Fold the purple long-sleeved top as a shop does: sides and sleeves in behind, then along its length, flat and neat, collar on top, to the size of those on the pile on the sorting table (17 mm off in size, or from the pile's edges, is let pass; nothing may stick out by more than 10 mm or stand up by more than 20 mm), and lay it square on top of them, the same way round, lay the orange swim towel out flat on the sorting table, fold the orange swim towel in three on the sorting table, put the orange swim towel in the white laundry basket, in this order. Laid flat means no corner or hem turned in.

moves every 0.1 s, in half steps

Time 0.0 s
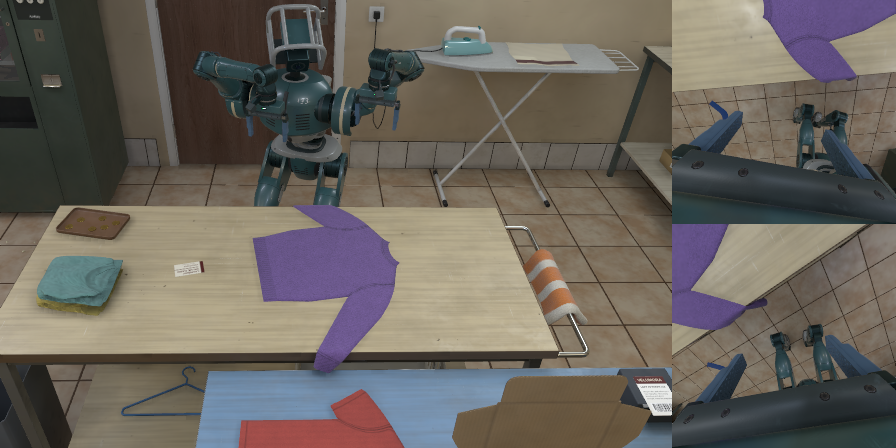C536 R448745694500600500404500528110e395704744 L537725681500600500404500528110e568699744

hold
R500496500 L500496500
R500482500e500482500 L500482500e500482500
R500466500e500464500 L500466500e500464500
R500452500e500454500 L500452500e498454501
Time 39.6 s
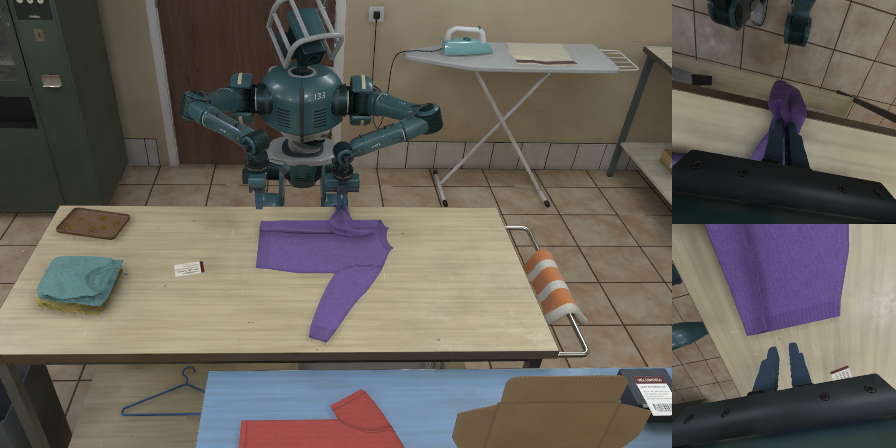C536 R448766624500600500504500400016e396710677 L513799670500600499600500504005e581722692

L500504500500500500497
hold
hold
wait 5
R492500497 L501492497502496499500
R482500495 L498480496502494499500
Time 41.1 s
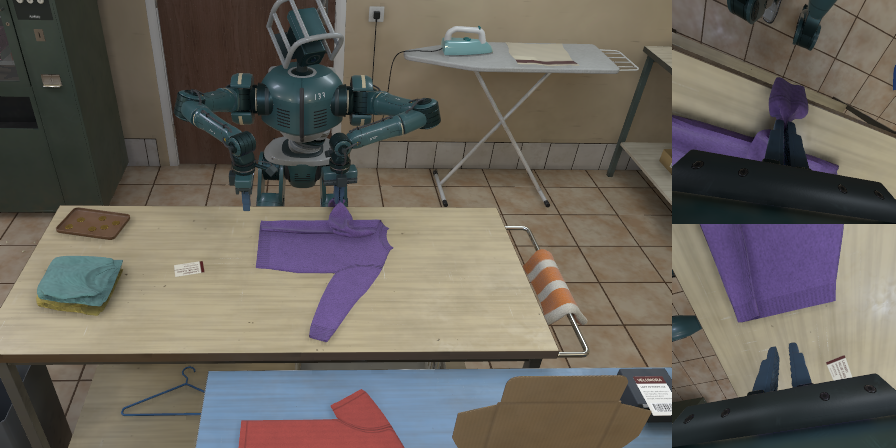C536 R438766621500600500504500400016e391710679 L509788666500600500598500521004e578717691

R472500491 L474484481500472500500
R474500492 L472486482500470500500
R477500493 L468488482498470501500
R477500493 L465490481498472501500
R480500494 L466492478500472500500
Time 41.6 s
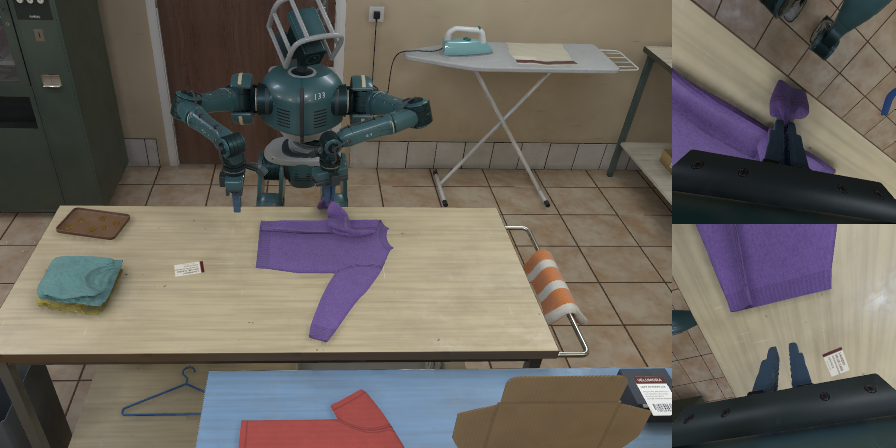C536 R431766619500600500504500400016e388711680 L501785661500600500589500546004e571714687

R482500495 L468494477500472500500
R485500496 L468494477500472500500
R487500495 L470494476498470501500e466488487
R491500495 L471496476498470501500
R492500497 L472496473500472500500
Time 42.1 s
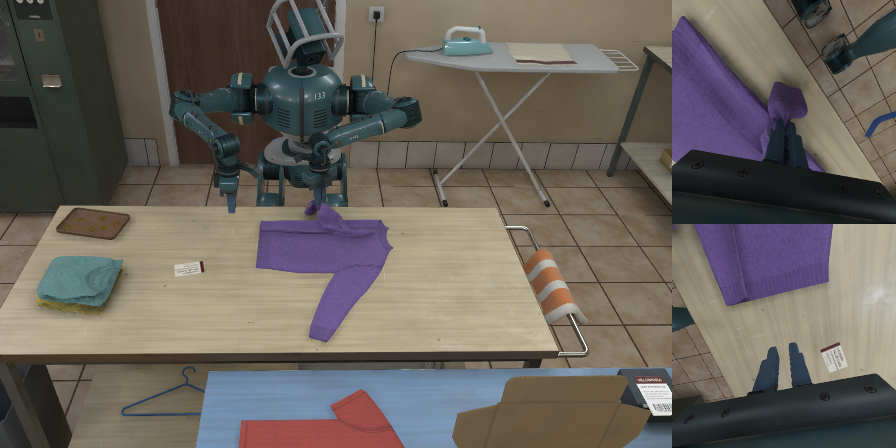C536 R428766618500600500504500400016e387712680 L494784655500600500575500566004e562712683

R494500496 L474496472500472500500
R494500496 L475496469500472500500
R494500496 L475498469498472501500
L474498468498472501500
R495500498 L475498465500470500500
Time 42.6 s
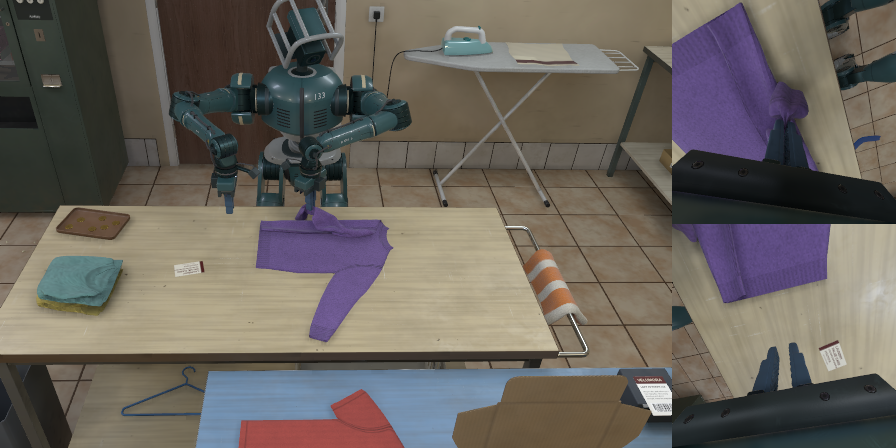C536 R427766617500600500504500400016e387712680 L487783646500600500554500584004e553713680

R497500497 L479498463500470500500
R497500497 L481498463500472500500
L481498463498472501500e466500493
R497500499 L483498462498472501500e466500493
L486500458498472501500e466506493
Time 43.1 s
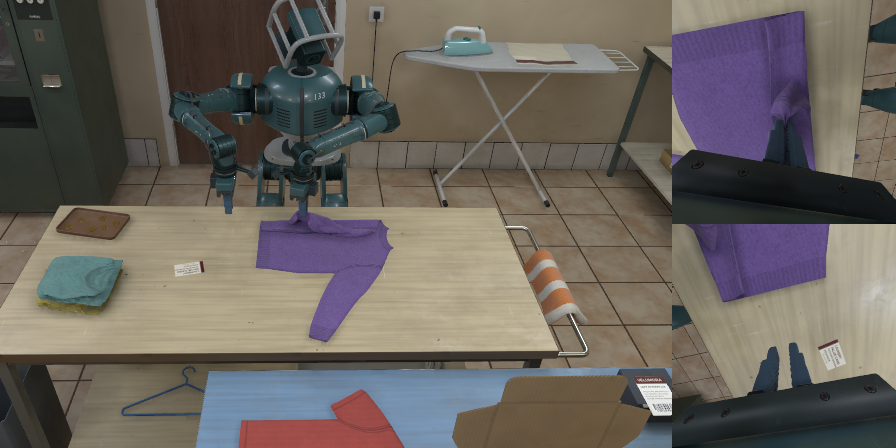C536 R426766617500600500504500400016e387712680 L482782636500600500531500595004e544714677

L489502457500472500500e465514491
L491506451500472500500e464518492
L494506448500472500500e460516494
L495510454498472501500
L493512466498474501500
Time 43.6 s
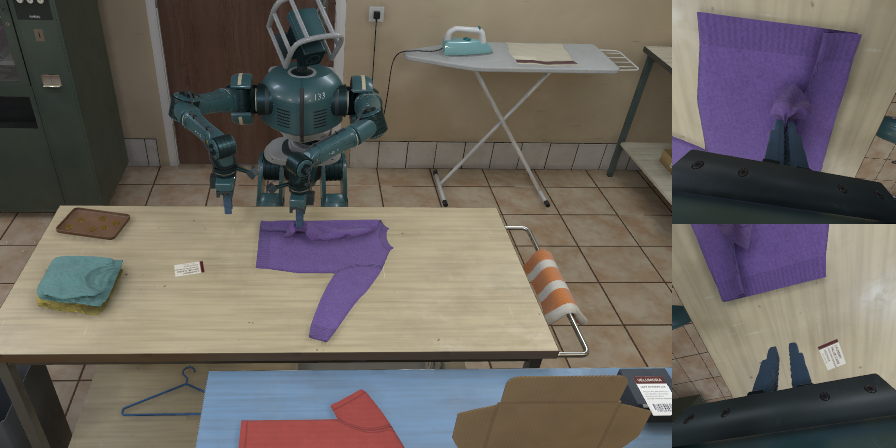C536 R426766616500600500504500400016e386712680 L480784625500600500508500600004e534719675

L493518485500492500500
L493526503500512500500
L493532519498524501500
L493536529500524500500
L494530531500518500500
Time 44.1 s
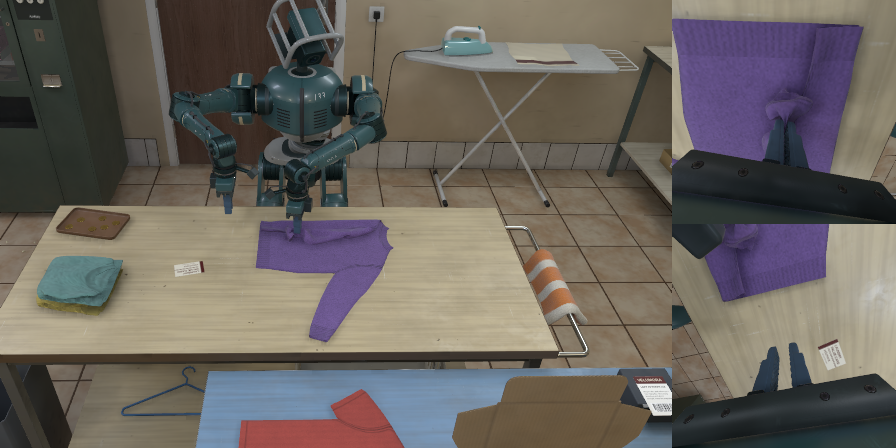C536 R426766617500600500504500400016e386712680 L478792627500600500518500598004e534722675

L495520524500512500500
L499510513500506500500
hold
hold
hold
hold
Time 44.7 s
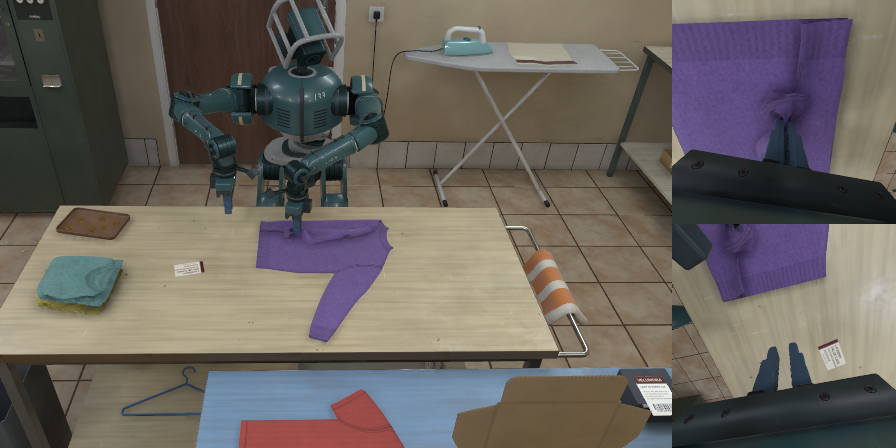C536 R426766617500600500504500400016e386712680 L478794630500600500521500598004e535723675

L500494500503500507500
L500486500505500515500e523494503
L502480499505498526500
L504474498506498532500
L504476498508498536500
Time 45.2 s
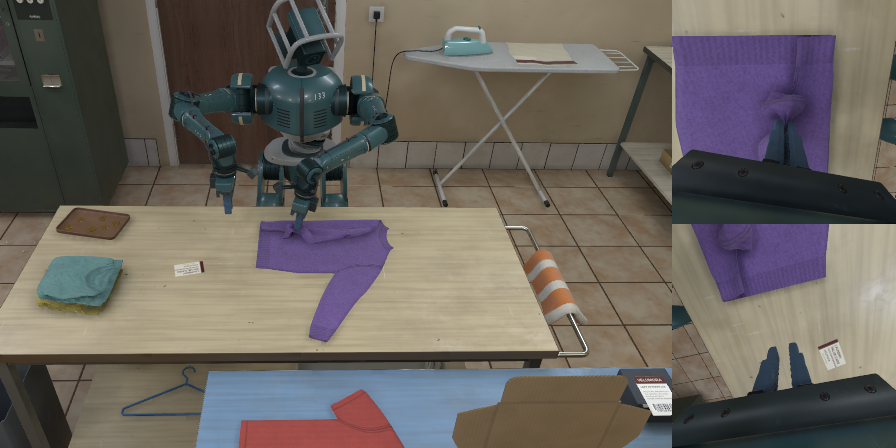C536 R426766617500600500504500400016e386712680 L478789629480598504521500598004e543723675

L502478499508496538500
L502486499508496538500
L501490497506496537500
L501494497506496537500
L501494497506496537500e541532512
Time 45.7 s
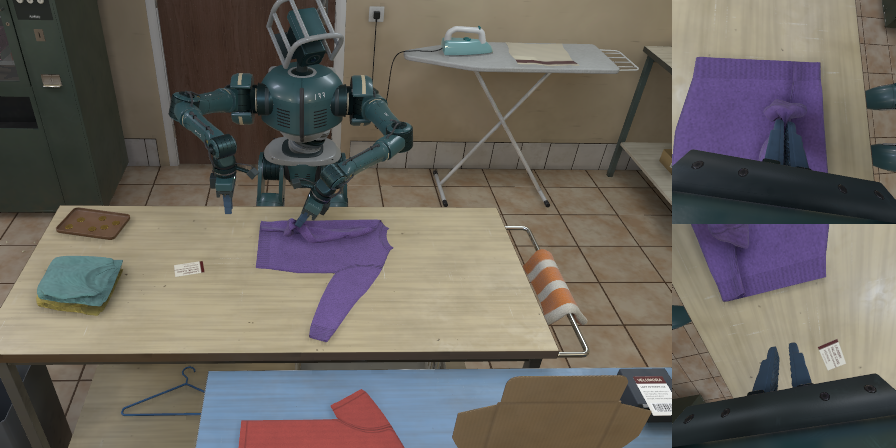C536 R426766617500600500504500400016e386712680 L478786629452587508517500598004e557731678

Re501494502 L501496497506496537500
L501498497507494534500
L501514497504494523500
L499532498
L497536497500500500500
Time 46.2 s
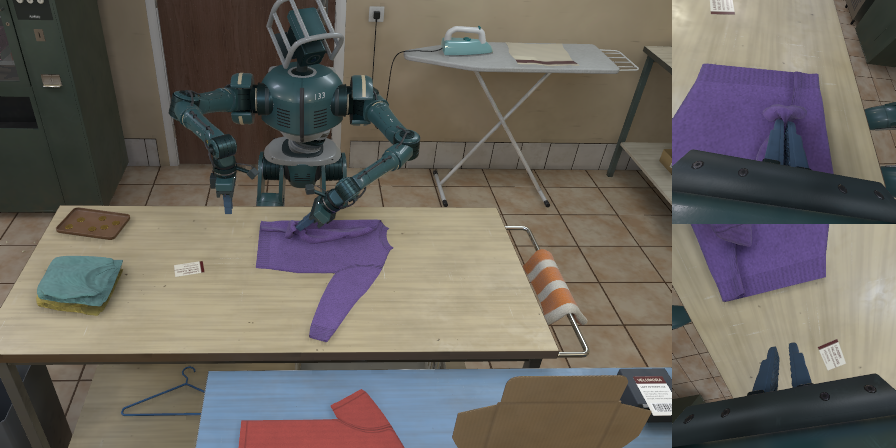C536 R426766616500600500504500400016e387712680 L479788628433573509513500599004e564740680

R500500500 L497530499500500496500
L500518500
hold
hold
hold
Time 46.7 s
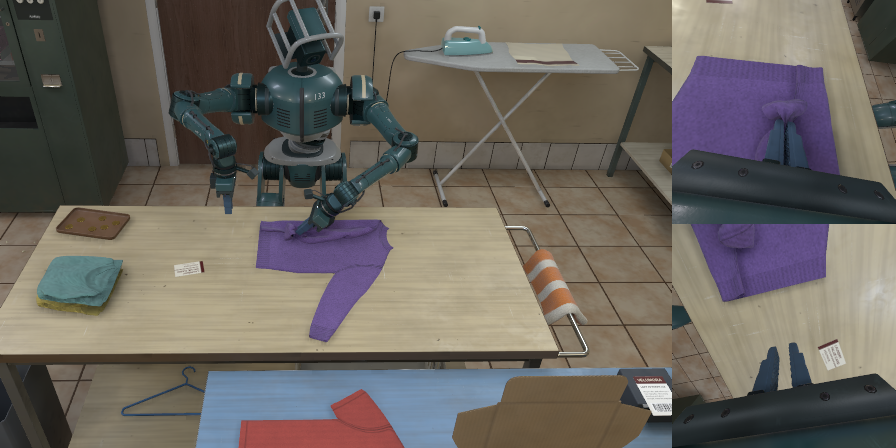C536 R426766616500600500504500400016e387712680 L478793628434575509514500599004e562742680

L505492498500498496500
L513486499499496492500
L522482499497494484500
L530482499497494479500
L539488498499494478500
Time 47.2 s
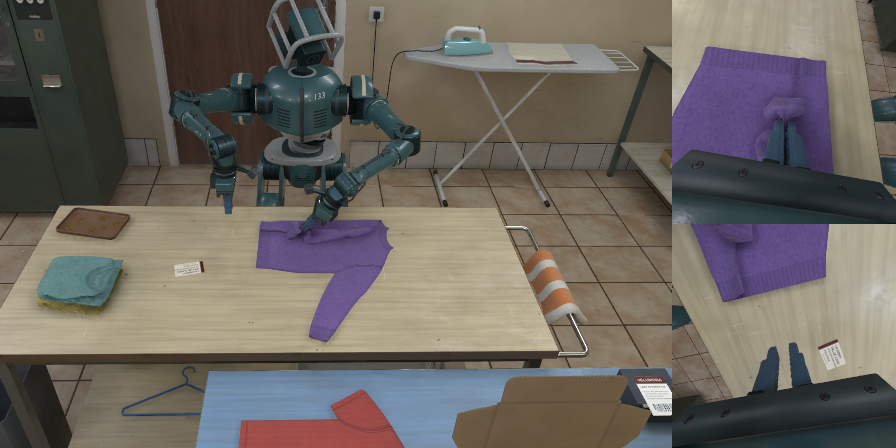C536 R426766616500600500504500400016e387712680 L482789628442581506510500599004e564736680

L544498500501494482500
L544506500500494485500
L539512500500494485500
L519522498500496489500e501488502
L499530498e491502495
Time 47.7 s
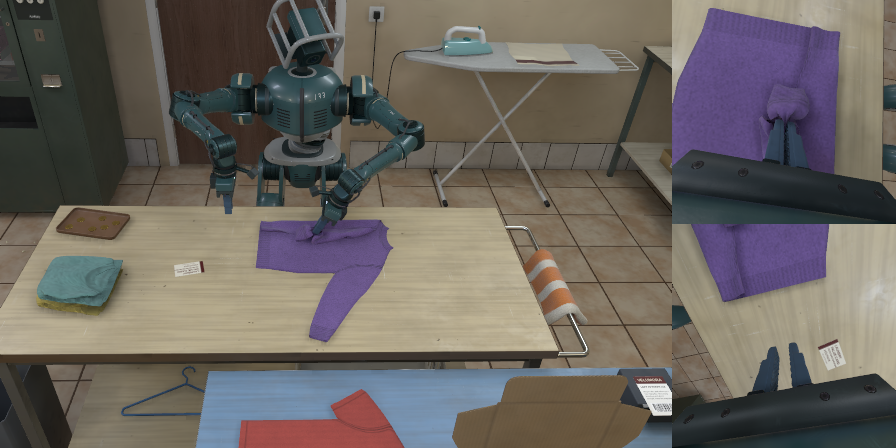C536 R426766617500600500504500400016e387712680 L492792628453588503505499600004e567732682

L478524501499502498500
L465510500
L457504502500502500500
L459502501501504502500
L465502500
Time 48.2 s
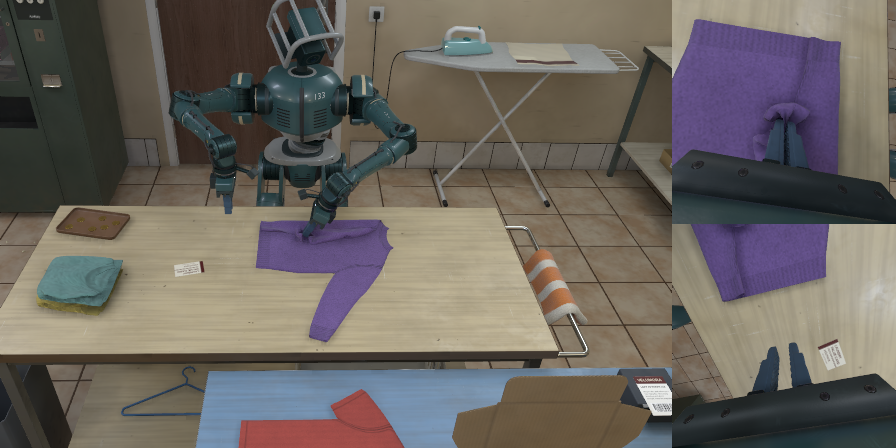C536 R426766616500600500504500400016e387712680 L483795628453588505508499600004e561734679

L476500500
L487498499
L496500500
L500500500
hold
L500500500500500500536
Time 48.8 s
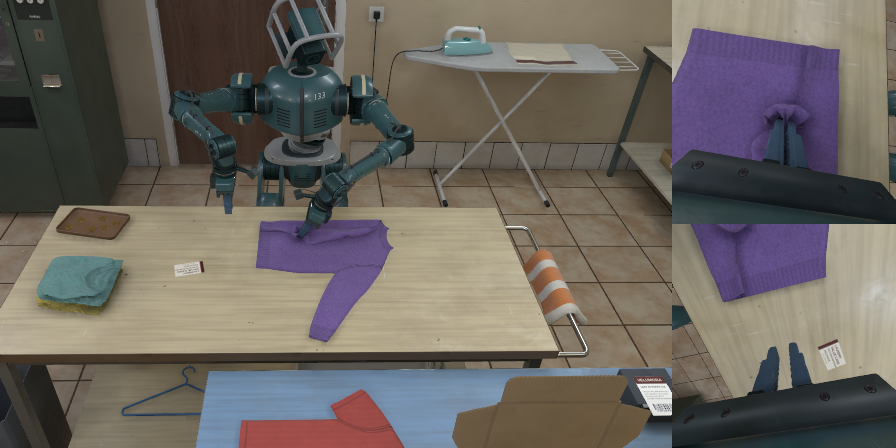C536 R426766616500600500504500400016e387712680 L480795628453588504508499600004e558734678

hold
hold
hold
hold
hold
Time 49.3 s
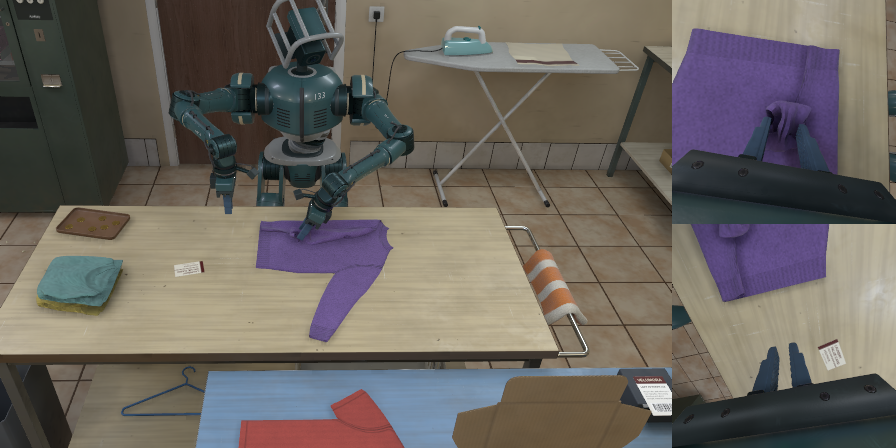C536 R426766616500600500504500400016e387712680 L480795628453588504508499600040e558734678

hold
hold
hold
L505486498498498496540
L512470497499498492540e501470502
L520452495499496487540e498456501
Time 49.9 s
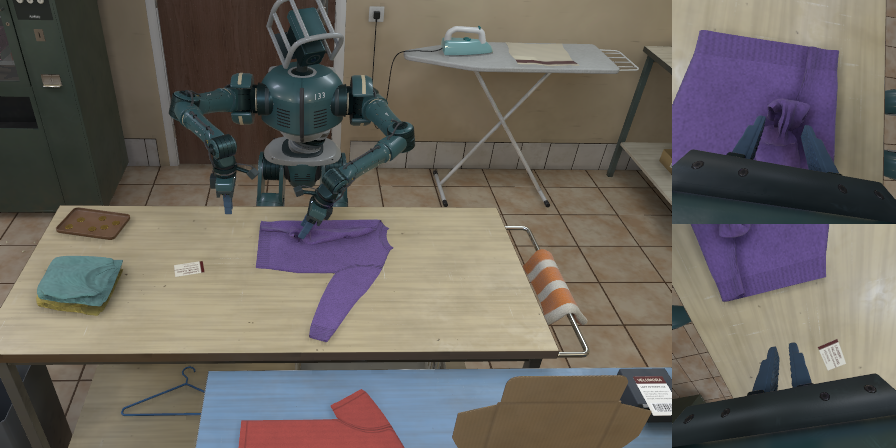C536 R426766616500600500504500400016e387712680 L481792628455589503507500600051e558732678

L527444497499494483540e500450504
L535440495500494480540e498448505
L541442494501494478540
L545444493500494476532
L550446493499496474500
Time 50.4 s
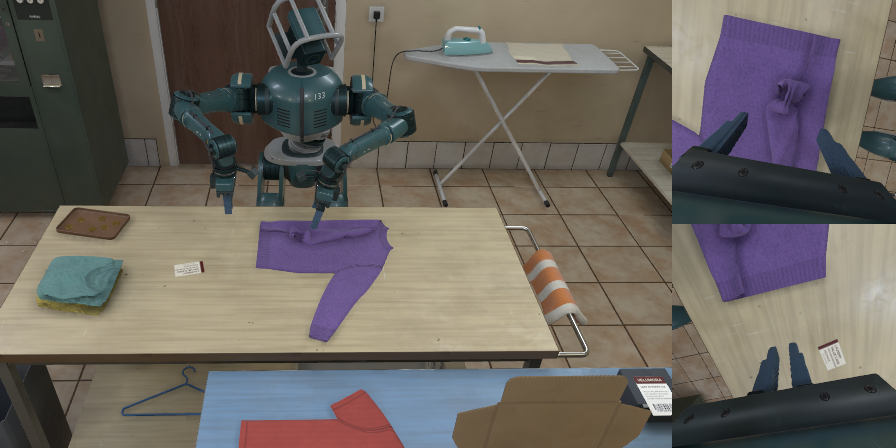C536 R426766616500600500504500400016e387711680 L492775626474597501501500600101e558719680

L551448492499496474500
L556450492500494476500
L558454492500494476500
L560458493501494478500e493464510
L548468494501496482500
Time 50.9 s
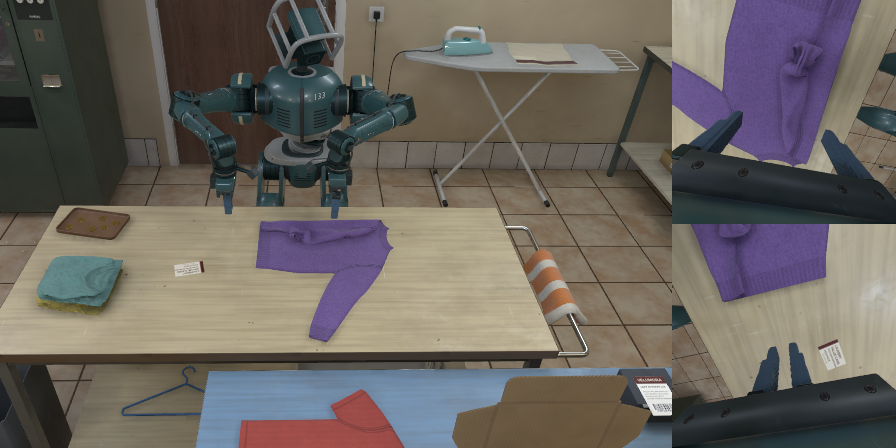C536 R426766616500600500504500400016e387712680 L507763624495600500496500600110e557710682

L535478495501498487500
L521490497500500491500
hold
hold
hold
R509500505500508500531 L506500499
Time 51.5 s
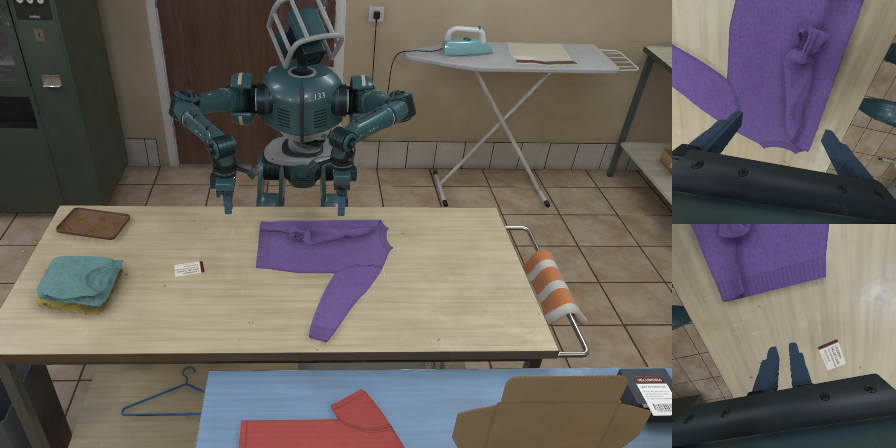C536 R426766616500600500504500400016e387712680 L510761623500600500496500600110e556707683

R518500510500516500500 L513502501
R526502514500524500500 L523502503
R532502518500532500500 L529504500
R537504518500536500500 L530504499
R537504518500536500500 L530504499
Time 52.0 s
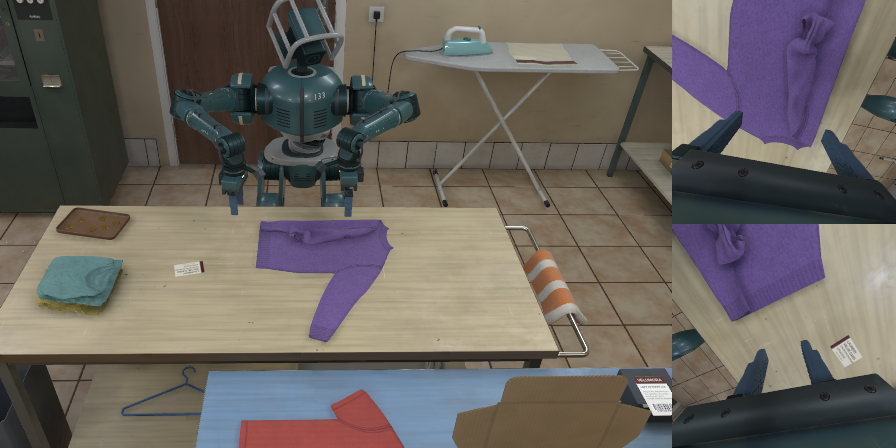C536 R433767620500600500480500402047e388711680 L516762623500600500496500600110e560708684

R536506517500536500500e514488498 L529504500
R536508517500536500500 L527504501
R538510516500534500500 L526504499
R537510514500534500500 L526504499
R535512515502536499500 L525502497
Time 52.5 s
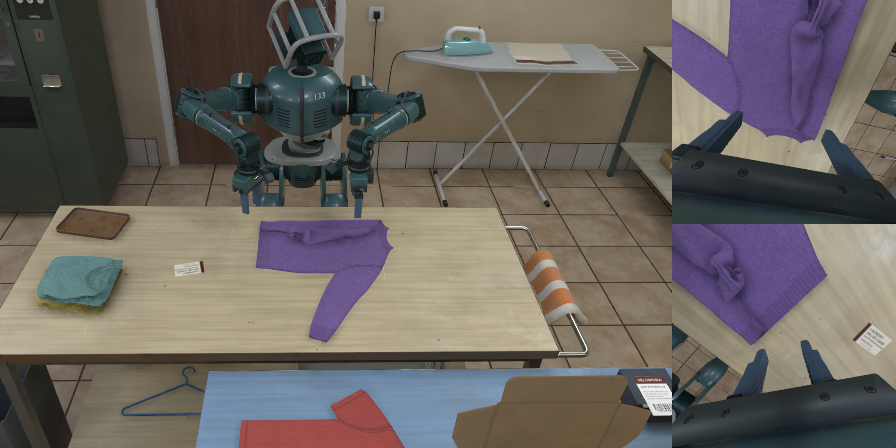C536 R442769624500600500450500413047e392709679 L523763623500600500496500600110e565709686

R536512512501536497500 L523502498
R536514512499536498500 L523502498
R536514512500536500500e523492496 L522502499e510496507
R535516510500536500500 L522502499
R536516508500534500500 L521500497
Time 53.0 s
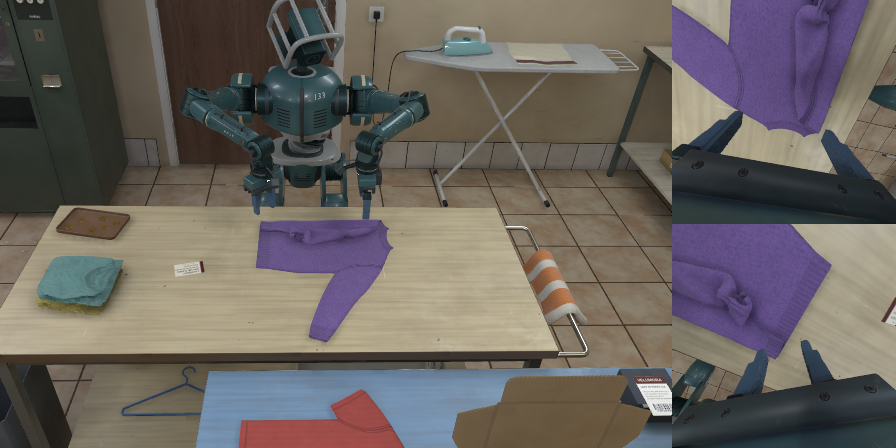C536 R452772627500600500425500434047e397708678 L530763623500600500496500600110e568709687

R536518508500534500500 L520502495
R536520506500536500500 L518502496
R535520504500536500500 L517500499
R535522504500536500500 L516500497
R537524505500536500500e532502494 L516500497
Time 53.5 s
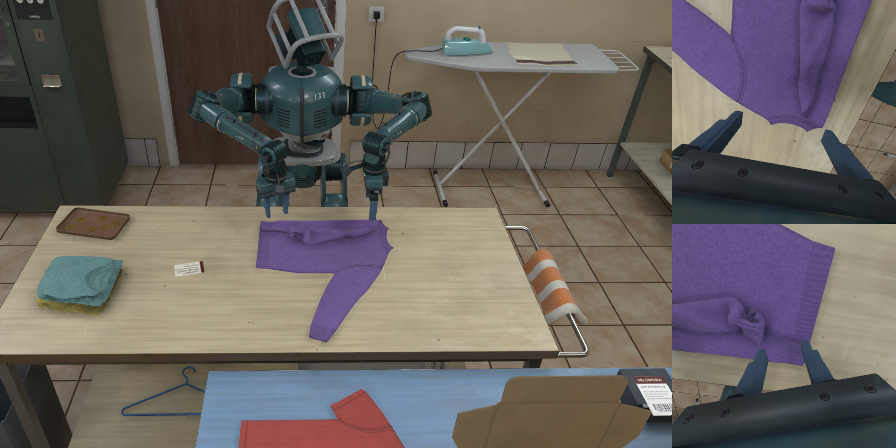C536 R461777629500600500409500459047e404709675 L534764622500600500496500600110e570710688

R539528504500534500500e536504492 L515500495
R540536502499534498500e535512491 L515500495
R538548501500532500500e535520491 L513500494
R527558501500528500500e528528489 L509502496
R516560502500522500500e518526492 L505500498
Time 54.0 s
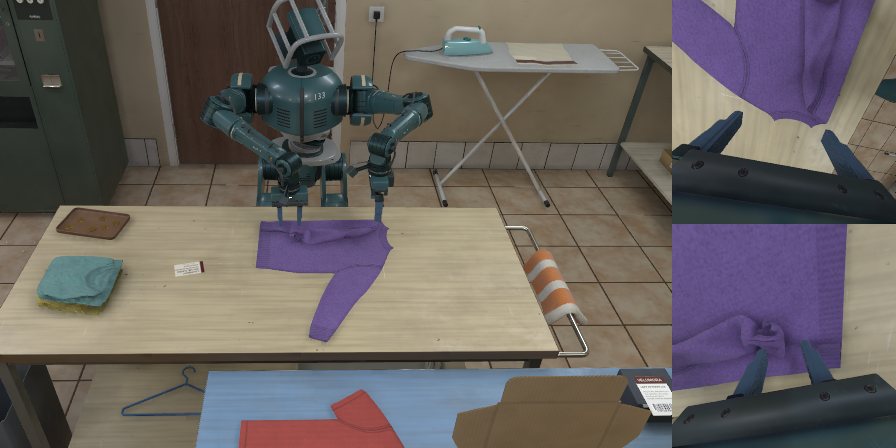C536 R471788629500600500400500491047e414713673 L538764621500600500496500600110e571710688

R507552501499512498500 L502500499
R504536498499504498500
R500520500
hold
hold
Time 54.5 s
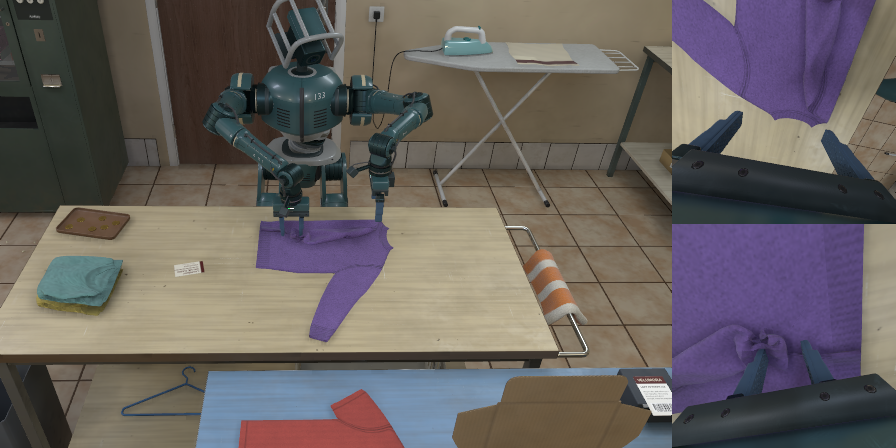C536 R472797629500600500400500496047e415717672 L538764621500600500496500600110e571710688

hold
R502500499500500500496
R504500500
R506500499500500500496
R506502499500500500496
R507502501
